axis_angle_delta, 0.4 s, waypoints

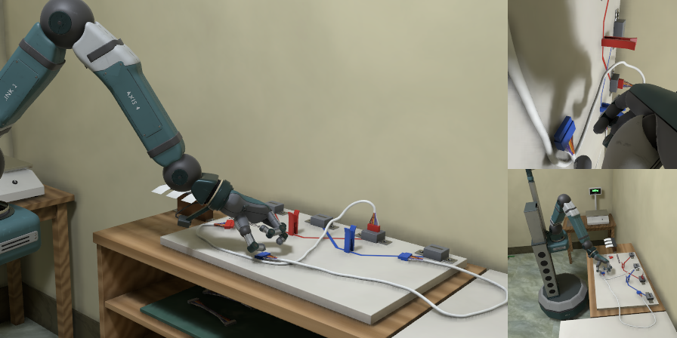R 329 -536 47, -21 -74 -64, 96 -27 0, 20, tips 19 22 106, 17 71 107, 7 43 74. Base. Camera -754 -1106 505, 84 48 -24, 50 -86 2

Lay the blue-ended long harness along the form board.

position: -0.6 -6.2 1.4; rotation: 0.06 0.06 -1.00 3.1; gripper: 1.6; thumb: -0.2 0.3 0.0; index: 0.0 -0.4 0.0; middle: -0.1 0.0 0.0
base: 0.0 0.0 0.0
